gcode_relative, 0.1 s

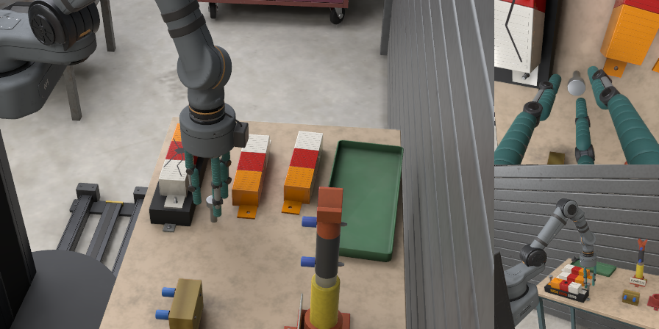R 515 -167 55, 0 0 -100, 57 82 0, 46. Base. Camera 771 -1343 1084, -12 78 -62, 99 14 -2

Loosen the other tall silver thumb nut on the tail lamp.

G91 G1 X0.0 Y0.0 Z3.5 A0.1 B0.2 C-1.8 S46.4
